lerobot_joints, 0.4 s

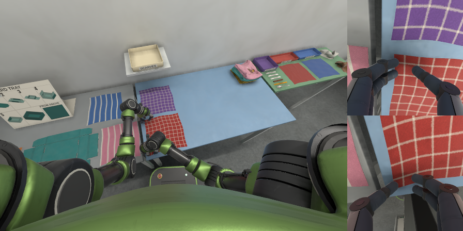R joints -55 -3 100 27 -69 133, 280 142 790, 0 -2 -100, 14 -99 2, 24, tips 0 -21 145, 12 20 147, -12 20 147. L joints 4 7 89 38 -88 101, 522 188 790, -1 2 -100, 25 -97 -2, 24, tips 0 21 146, 12 -20 147, -12 -20 147. Torso joints 646. Base. Camera 98 -2 1634, 48 -2 -88, -4 -100 0
{"right_j1.pos": -55.0, "right_j2.pos": -3.0, "right_j3.pos": 99.8, "right_j4.pos": 27.5, "right_j5.pos": -68.9, "right_j6.pos": 133.1, "right_grip.pos": 19, "right_thumb_x.pos": 0.0, "right_thumb_y.pos": -21.2, "right_thumb_z.pos": 145.4, "right_index_x.pos": 11.5, "right_index_y.pos": 19.9, "right_index_z.pos": 146.8, "right_middle_x.pos": -11.5, "right_middle_y.pos": 19.9, "right_middle_z.pos": 146.7, "left_j1.pos": 4.1, "left_j2.pos": 6.9, "left_j3.pos": 88.6, "left_j4.pos": 37.9, "left_j5.pos": -88.2, "left_j6.pos": 101.4, "left_grip.pos": 19, "left_thumb_x.pos": 0.0, "left_thumb_y.pos": 20.9, "left_thumb_z.pos": 145.5, "left_index_x.pos": 11.5, "left_index_y.pos": -19.7, "left_index_z.pos": 146.9, "left_middle_x.pos": -11.5, "left_middle_y.pos": -19.9, "left_middle_z.pos": 147.1, "t1.pos": 646.3, "forward.pos": 0.0, "left.pos": 0.0, "turn_left.pos": 0.0}

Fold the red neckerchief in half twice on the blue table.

{"right_j1.pos": -55.0, "right_j2.pos": -2.9, "right_j3.pos": 97.2, "right_j4.pos": 27.9, "right_j5.pos": -66.5, "right_j6.pos": 131.8, "right_grip.pos": 19, "right_thumb_x.pos": 0.0, "right_thumb_y.pos": -20.7, "right_thumb_z.pos": 145.4, "right_index_x.pos": 11.5, "right_index_y.pos": 19.7, "right_index_z.pos": 146.7, "right_middle_x.pos": -11.5, "right_middle_y.pos": 19.6, "right_middle_z.pos": 146.6, "left_j1.pos": 4.2, "left_j2.pos": 6.9, "left_j3.pos": 86.0, "left_j4.pos": 38.0, "left_j5.pos": -86.1, "left_j6.pos": 99.7, "left_grip.pos": 19, "left_thumb_x.pos": 0.0, "left_thumb_y.pos": 20.5, "left_thumb_z.pos": 145.5, "left_index_x.pos": 11.5, "left_index_y.pos": -19.3, "left_index_z.pos": 146.8, "left_middle_x.pos": -11.5, "left_middle_y.pos": -19.5, "left_middle_z.pos": 147.0, "t1.pos": 646.3, "forward.pos": 0.0, "left.pos": -0.1, "turn_left.pos": 0.0}
